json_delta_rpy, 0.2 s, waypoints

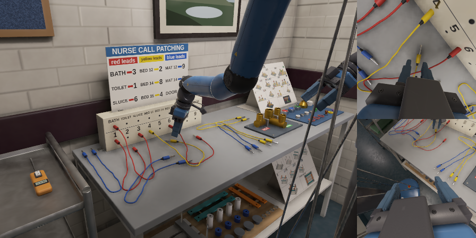R 284 34 1042, -6 68 -73, 100 9 0, 94. L 435 515 836, 3 24 -97, 99 -13 0, 29. Base. Camera -560 358 1269, 93 14 -35, 15 -99 0

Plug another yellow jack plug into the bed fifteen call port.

{"right": {"position": {"x": 0.5, "y": 0.4, "z": -0.5}}, "left": {"position": {"x": 1.1, "y": 1.5, "z": -3.6}, "rotation": {"roll": 0.0, "pitch": 0.0, "yaw": -0.1}}}
